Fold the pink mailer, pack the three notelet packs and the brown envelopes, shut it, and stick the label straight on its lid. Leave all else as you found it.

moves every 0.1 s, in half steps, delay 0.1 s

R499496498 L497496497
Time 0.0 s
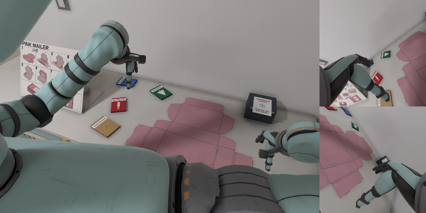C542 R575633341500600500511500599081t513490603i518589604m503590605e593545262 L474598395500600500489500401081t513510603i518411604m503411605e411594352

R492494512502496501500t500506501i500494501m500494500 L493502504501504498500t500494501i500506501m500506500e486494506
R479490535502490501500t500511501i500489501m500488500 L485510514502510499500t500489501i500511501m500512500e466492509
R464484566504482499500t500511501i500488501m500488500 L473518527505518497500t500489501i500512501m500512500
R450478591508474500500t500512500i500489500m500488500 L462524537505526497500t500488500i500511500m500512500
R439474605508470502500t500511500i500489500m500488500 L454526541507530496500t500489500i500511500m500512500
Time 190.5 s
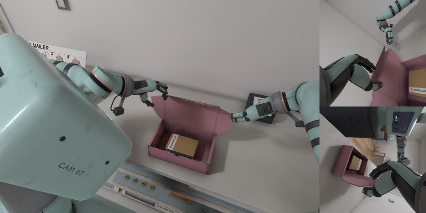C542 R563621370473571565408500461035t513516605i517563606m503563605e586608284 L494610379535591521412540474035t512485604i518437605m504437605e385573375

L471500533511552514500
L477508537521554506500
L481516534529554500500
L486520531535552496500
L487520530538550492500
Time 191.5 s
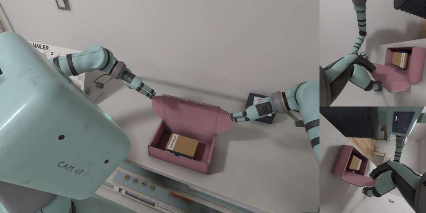C542 R563621370473571565408500461035t513516605i517563606m503563605e586607284 L485617397553581527435518573035t512485604i518437605m504437605e382590375

L493514525529538494500
L495508517520526496500
L496502505513512500500
hold
L499498498500500500500
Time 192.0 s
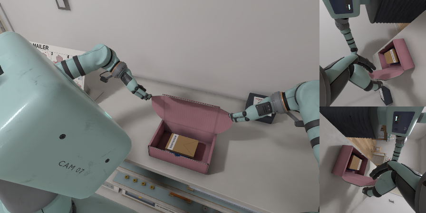C542 R563621371473571565408500461035t513516605i517563606m503563605e586607284 L484621403565571527461500592035t512485604i518437605m504437605e386596376

hold
hold
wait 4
L499496498
hold
hold
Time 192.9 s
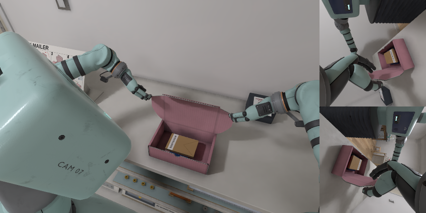C542 R563621370473571565408500461035t513516605i517563606m503563605e586607284 L484621403565571527461500592035t512485604i518437605m504437605e386596376

R494506505t500501500i500499500m500499500 L506506500t500498500i500501500m500502500
R488516513t500505499i500496499m500498499 L514516502502500501500t501495499i500504499m500501500
R483526522502500501500t500501500i500498500m500498500 L521526506502500499500t500498500i500501500m500502500
R481530528502500499500m500499500 L526532510502500499500t500495500i500504500
R482528524t500499500 L522528509t500501500i500499500e527514506
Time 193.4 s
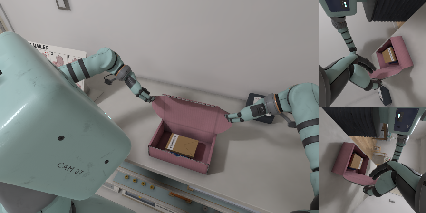C542 R560626374473570566408500461030t513518604i517560605m504561605e584610287 L488626404566570528462500592030t513482604i518439605m504438605e389599377

R485518514502502499500t500502500i500497500m500498500 L513520504502498499500t500499500i500502500m500502500e519508506
R487508500500508500500t500505500i500494500m500495500 L506508493502492501500t500496500i500504500m500504500
R489498488500514500500 L500498485500486500500t500496500i500504500m500504500
R490496485500514500500t500501500i500499500m500499500 L495496482498484499500i500503500m500504500
R489496486498514501500t500506499i500496499m500499500 L495496482498486501500t500495499i500503499m500502500
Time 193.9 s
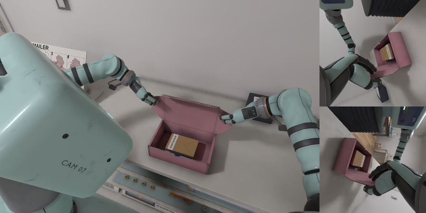C542 R557630376478570568405501468023t513521605i517556606m504557605e583614287 L490630404563570533455499589022t513478604i518444605m504443605e391600377

R492498491t501515496i500491497m500496498 L497498491498492501500t501486497i500509498m500504499
Rt502524491i500485494m500493497 Lt502477491i499515495m500507497
Rt502521492m500493497 Lt502479492
R497496497500504500500t501510496i500496498 L499496496501496498500m500508497
R490496493500520500500t502510496i500496499m500493497 L502496486502480501500t503484493i500507497m500509497
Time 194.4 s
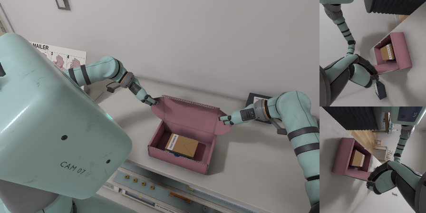C542 R556630375481571568404500473005t513533601i518545601m503555604e584615284 L490630402561571535450500587005t513467602i517454602m504444604e388600377

R481496488500536500500t502513494i499495498m500492497 L504496478502464501500
R474496484500544500500t502514494i499494498 L509496471500456500500t503481492i500510496m500510497
R470496487502548501500t502518492i499491497m500491498 L511496470500452500500i500511496m500509497
R467498492502550501500i500490496e511490470 L515498471500450500500t503481492
R464498495502552501500t502519492i500489496e509486484 L519500470501450498500t503480491i500512495m500507498
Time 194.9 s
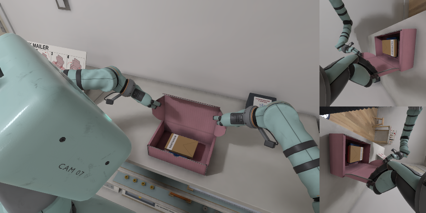C542 R552630373507571570401501510000t513533602i517544602m503549603e587616274 L492630397543571555422499563000t513466602i517456603m504450603e384591376

R463498499502552499500t503520491i500488495e501496502 L524500474502448499500i499513494m500507498
R461498505504550499500i499487494m501496499e492512521 L527500479503448497500t502479490i498514494
R464498508504544499500t502520491i500485493 L529500486505454497500
R471500508504534499500t502520491i500484492m500497500 L526498491505462497500i499515492
R478500504507522498500t502521491 L516498488507476496500
